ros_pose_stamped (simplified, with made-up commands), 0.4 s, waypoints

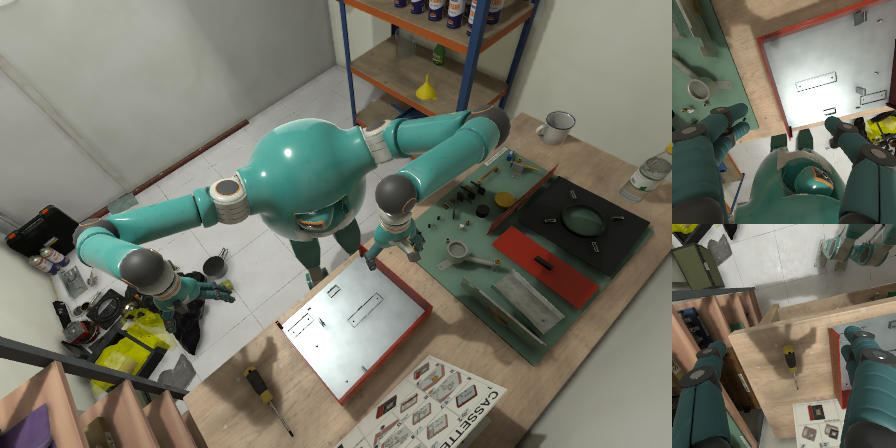R 356 -368 217, 0 -1 -100, -18 98 -1, 126, tips 0 -75 146, 12 74 147, -12 74 147. L 423 102 245, -1 0 -100, 5 -100 0, 85, tips 0 55 146, 12 -47 147, -12 -47 147. Base. Camera 762 -66 972, -55 9 -83, 35 93 -13
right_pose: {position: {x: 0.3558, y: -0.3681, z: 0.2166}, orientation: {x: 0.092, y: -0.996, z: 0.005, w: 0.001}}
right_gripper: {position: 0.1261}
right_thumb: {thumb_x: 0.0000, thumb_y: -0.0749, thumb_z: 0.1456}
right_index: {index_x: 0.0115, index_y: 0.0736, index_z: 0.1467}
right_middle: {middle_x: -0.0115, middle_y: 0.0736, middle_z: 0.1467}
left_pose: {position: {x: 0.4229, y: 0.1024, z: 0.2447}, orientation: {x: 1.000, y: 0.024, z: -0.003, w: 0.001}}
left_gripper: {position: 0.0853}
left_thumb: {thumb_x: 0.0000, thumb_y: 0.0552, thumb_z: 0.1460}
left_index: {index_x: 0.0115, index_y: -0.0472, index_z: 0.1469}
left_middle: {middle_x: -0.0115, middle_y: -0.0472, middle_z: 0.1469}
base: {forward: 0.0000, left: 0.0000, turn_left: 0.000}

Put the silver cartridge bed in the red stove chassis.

right_pose: {position: {x: 0.3559, y: -0.3680, z: 0.2166}, orientation: {x: 0.092, y: -0.996, z: 0.006, w: 0.001}}
left_pose: {position: {x: 0.4595, y: 0.1849, z: 0.2101}, orientation: {x: 0.999, y: 0.041, z: 0.000, w: 0.000}}
left_gripper: {position: 0.0546}
left_thumb: {thumb_x: 0.0000, thumb_y: 0.0409, thumb_z: 0.1461}
left_index: {index_x: 0.0115, index_y: -0.0286, index_z: 0.1469}
left_middle: {middle_x: -0.0115, middle_y: -0.0286, middle_z: 0.1469}
base: {forward: -0.0001, left: 0.0002, turn_left: 0.000}
